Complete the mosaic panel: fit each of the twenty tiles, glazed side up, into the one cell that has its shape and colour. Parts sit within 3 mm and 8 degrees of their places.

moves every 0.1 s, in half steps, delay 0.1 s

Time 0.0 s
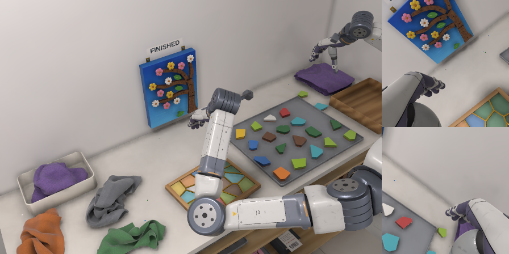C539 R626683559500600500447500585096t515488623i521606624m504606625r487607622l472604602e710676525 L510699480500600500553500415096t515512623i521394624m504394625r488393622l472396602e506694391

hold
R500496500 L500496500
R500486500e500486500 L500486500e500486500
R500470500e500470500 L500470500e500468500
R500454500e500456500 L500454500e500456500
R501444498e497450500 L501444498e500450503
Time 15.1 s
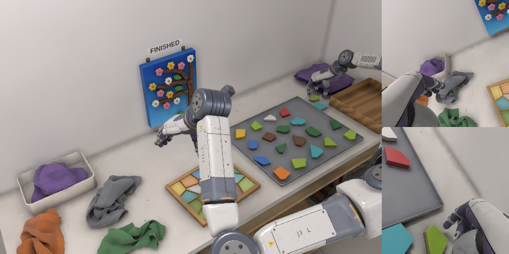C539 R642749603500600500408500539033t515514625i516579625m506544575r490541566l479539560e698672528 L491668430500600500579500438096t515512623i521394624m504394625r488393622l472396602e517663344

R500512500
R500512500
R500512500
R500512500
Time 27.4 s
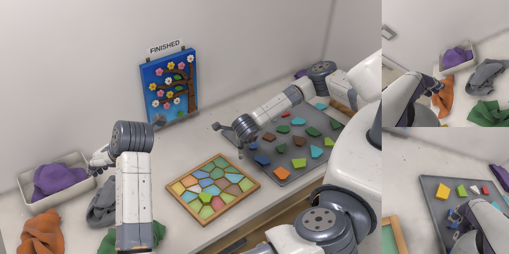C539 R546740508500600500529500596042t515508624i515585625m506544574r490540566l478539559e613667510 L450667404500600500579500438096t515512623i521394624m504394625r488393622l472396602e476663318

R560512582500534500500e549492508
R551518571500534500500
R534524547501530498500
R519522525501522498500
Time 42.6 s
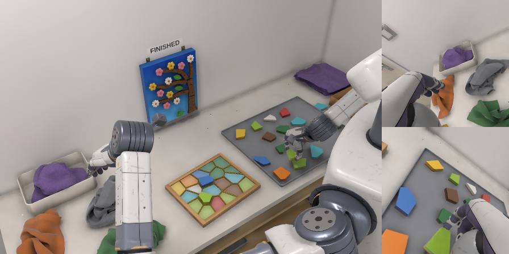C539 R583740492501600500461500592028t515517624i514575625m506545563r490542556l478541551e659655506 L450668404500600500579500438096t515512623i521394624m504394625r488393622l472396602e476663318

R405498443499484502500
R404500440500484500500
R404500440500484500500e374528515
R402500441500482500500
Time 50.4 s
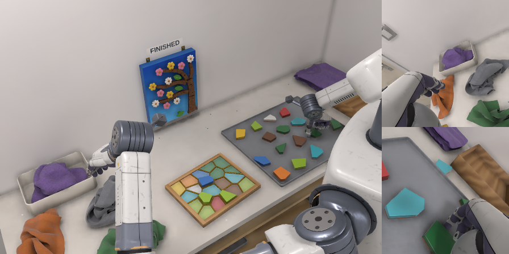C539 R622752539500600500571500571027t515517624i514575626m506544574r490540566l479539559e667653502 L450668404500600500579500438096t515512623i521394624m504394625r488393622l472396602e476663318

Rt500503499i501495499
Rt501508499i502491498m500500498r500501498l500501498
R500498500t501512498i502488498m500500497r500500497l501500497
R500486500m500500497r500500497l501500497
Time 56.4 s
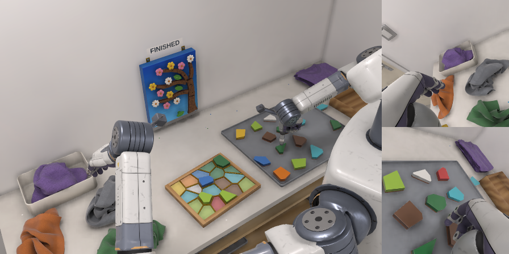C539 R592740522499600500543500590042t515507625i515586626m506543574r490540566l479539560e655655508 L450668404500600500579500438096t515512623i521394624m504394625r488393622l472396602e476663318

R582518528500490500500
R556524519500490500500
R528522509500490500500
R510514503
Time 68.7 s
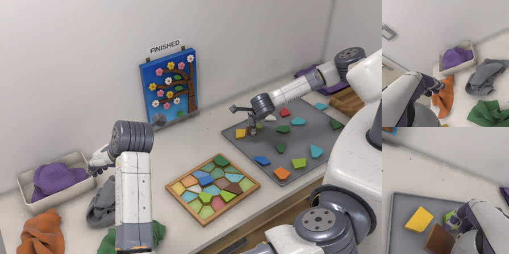C539 R553740533500600500495500600025t515519624i515573626m507545563r490542556l478541551e630658512 L450668404500600500579500438096t515512623i521394624m504394625r488393622l472396602e476663318

R447500509499460502500
R445500508500460500500e479496501
R446500504502460501500e476492502
R447498499502460501500
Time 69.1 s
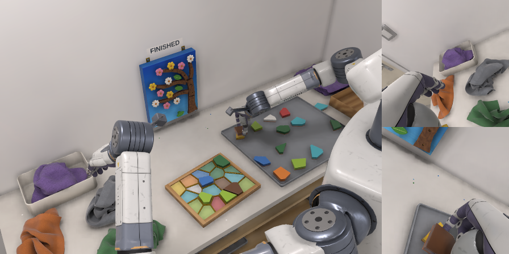C539 R542740535500600500467500594025t515519624i515573626m507545562r489542556l478541551e626657513 L450667404500600500579500438096t515512623i521394624m504394625r488393622l472396602e476663318

R449498488499460502500
R453500479499460502500
R459500468500460500500
R468500460500460500500
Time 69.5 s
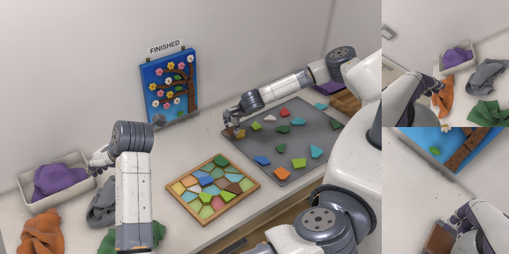C539 R532740532500600500442500581025t515519624i515573626m507545562r489542556l478541551e622657513 L450668404500600500579500438096t515512623i521394624m504394625r488393622l472396602e476663318

R474498452500458500500
R481500450499458502500
R487500449499460502500e502490501
R492500448499460502500e499486502
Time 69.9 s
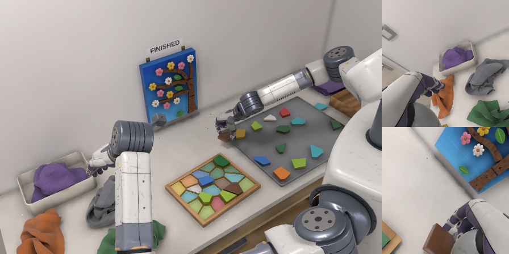C539 R527740522500600500421500561025t515519624i515573626m507545562r489542556l478541551e622656513 L450668404500600500579500438096t515512623i521394624m504394625r488393622l472396602e476663318

R493498447500460500500
R496500446500460500500
R498500445500460500500
R501500447500460500500
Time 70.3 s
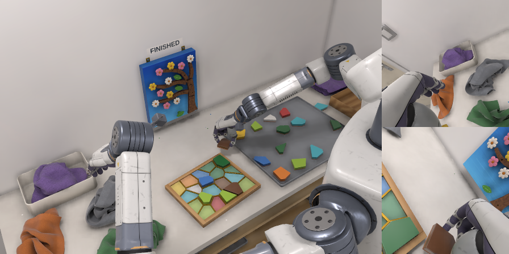C539 R526740511500600500407500537025t515519624i515573626m507545562r489542556l478541551e622654513 L450668404500600500579500438096t515512623i521394624m504394625r488393622l472396602e476663318

R499498446499460502500
R499500446499460502500
R499500446500460500500
R501500447498460499500e474470500
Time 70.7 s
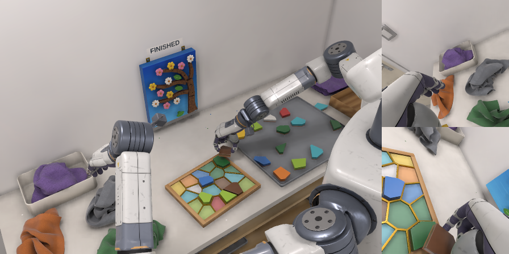C539 R526740500499600500400499509025t515519624i515573626m507545562r489542556l478541551e621651513 L450668404500600500579500438096t515512623i521394624m504394625r488393622l472396602e476663318

R499498446498460499500e470472499
R499500446500458500500e478490498
R498502445500458500500
R496502446500460500500
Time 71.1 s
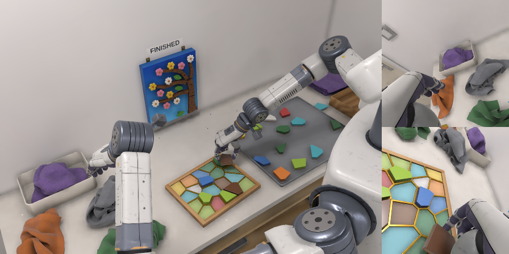C539 R526740489500600500402500480025t515519624i515573626m507545562r489542556l478541551e616648513 L450667404500600500579500438096t515512623i521394624m504394625r488393622l472396602e476663318

R493504447500460500500
R491504447500458500500
R485506448500458500500
R484510452500460500500
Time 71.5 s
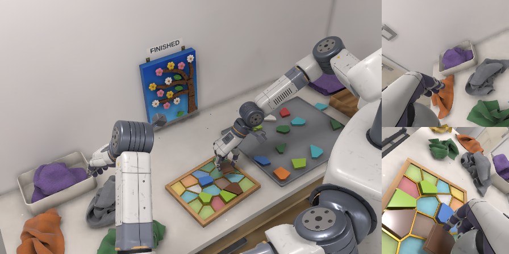C539 R524741479500600500411500454025t515519624i515573626m507545562r489542556l478541551e610650512 L450668404500600500579500438096t515512623i521394624m504394625r488393622l472396602e476663318

R486516463497466500500
R487518477497474500500
R493512489500484500500
hold
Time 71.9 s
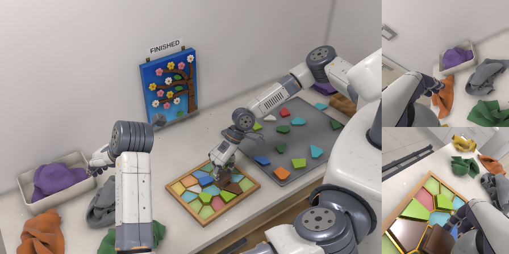C539 R521744472500600499423499436025t515519624i515573626m507545562r489542556l478541551e606657510 L450668404500600500579500438096t515512623i521394624m504394625r488393622l472396602e476663318

hold
hold
R500512500500502500500
R498524499502502501500
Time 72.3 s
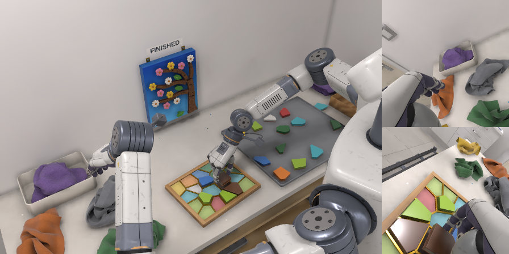C539 R521744472500600500424500435025t515519624i515573626m507545562r489542556l478541551e606657510 L450667404500600500579500438096t515512623i521394624m504394625r488393622l472396602e476663318

R498526499
R498518499t500509499i501491498
Rt500503500i500497500
R500502500t500499500i500501500
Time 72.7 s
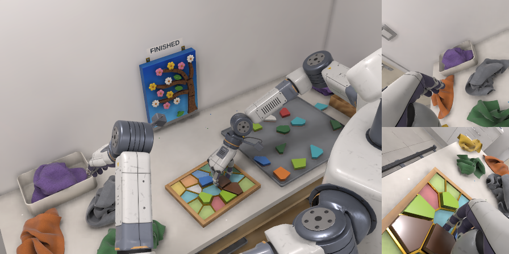C539 R521748472500600500424500435026t515518624i515573626m507545562r489542556l478541551e605659510 L450668404500600500579500438096t515512623i521394624m504394625r488393622l472396602e476663318

Rt500497500i500504500
Rt500495500i500505500
Rt500495500i500506500m500499505r500500503l500500503
Rt500499500i500503500m500498507r500499504l500499503
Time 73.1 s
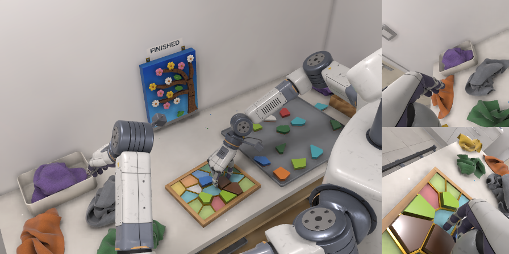C539 R521748472500600500424500435033t515513624i515578626m507545563r489542556l478541551e605659510 L450668404500600500579500438096t515512623i521394624m504394625r488393622l472396602e476663318

Rm500499508r500498507l501498506
R500498500m500500506r500500504l501499504
R500488500m500500505r500500504l500500503
R504478501l500500502e506480505
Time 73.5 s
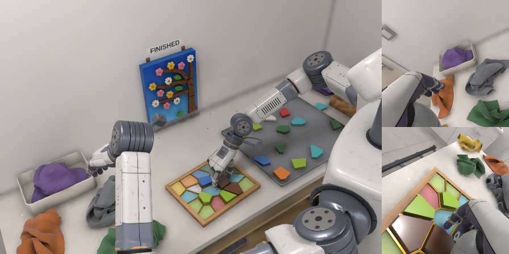C539 R521748472500600500424500435033t515514624i515579626m507544572r490541563l478540557e605659510 L450668404500600500579500438096t515512623i521394624m504394625r488393622l472396602e476663318

R521464506500492500500r500500502e525476510
R543458513500484500500t500498500i500502500r500500502e549482513
R570468521500474500500l501500501e569492513
R590482527498470499500r500499501e581498510
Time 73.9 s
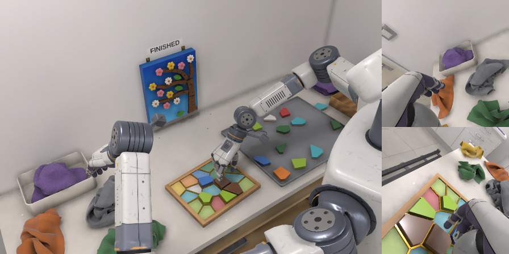C539 R529740474499600501431500428034t515513624i515581626m507543574r490541565l478540559e614655512 L450668404500600500579500438096t515512623i521394624m504394625r488393622l472396602e476663318

R601494530498468499500e586500507
R601498530500466500500l500499501
R602502529500466500500
R603502530498466499500
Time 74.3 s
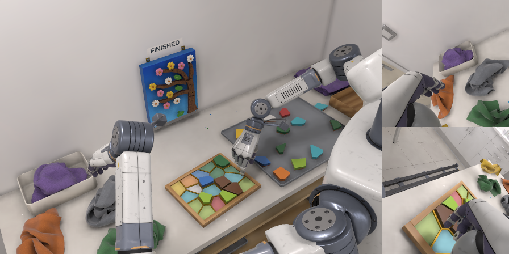C539 R549740480499600500449500414035t515512624i515581626m507543574r490540566l478539560e631655513 L450668404500600500579500438096t515512623i521394624m504394625r488393622l472396602e476663318

R603500530500466497500
R602500532501466498500
R599500529500466500500e559484490
R601502530498466499500
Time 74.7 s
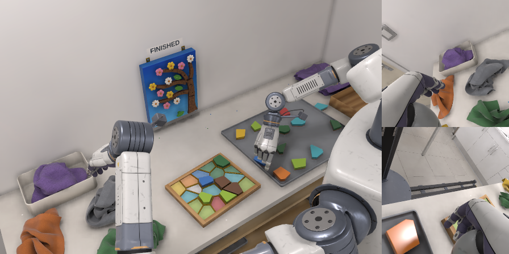C539 R570740486499600500471500404035t515512624i515581626m507543574r490540566l478539560e645654511 L450668404500600500579500438096t515512623i521394624m504394625r488393622l472396602e476663318

R601502530500466497500
R599506529501466498500
R590512527500466500500
R576520524500468500500
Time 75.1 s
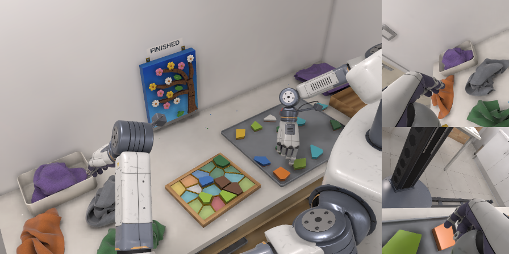C539 R590741492499600500494500400035t515512624i515581626m507543574r490540566l478539560e657652507 L450667404500600500579500438096t515512623i521394624m504394625r488393622l472396602e476663318

R549524515500472497500
R527522508501476498500
R508514503501486498500
hold
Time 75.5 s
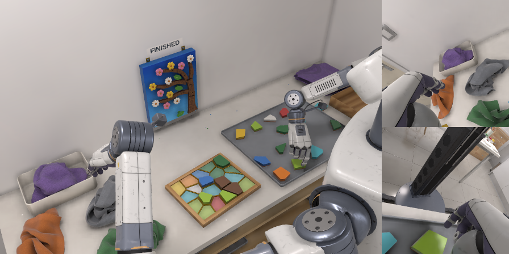C539 R597745494500600500510500401035t515512624i515581626m507543574r490540566l478539560e657653507 L450668404500600500579500438096t515512623i521394624m504394625r488393622l472396602e476663318

hold
hold
R500518500
R498534499
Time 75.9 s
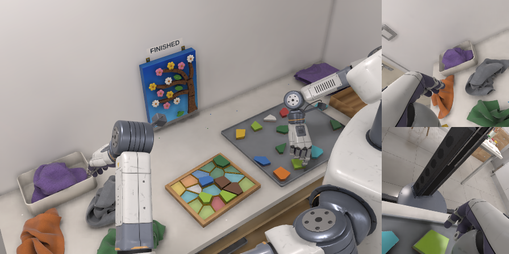C539 R597746494500600500510500401035t515512624i515581626m507543574r490540566l478539560e656653507 L450667404500600500579500438096t515512623i521394624m504394625r488393622l472396602e476663318

R500536500
R499526502
R500512500
hold
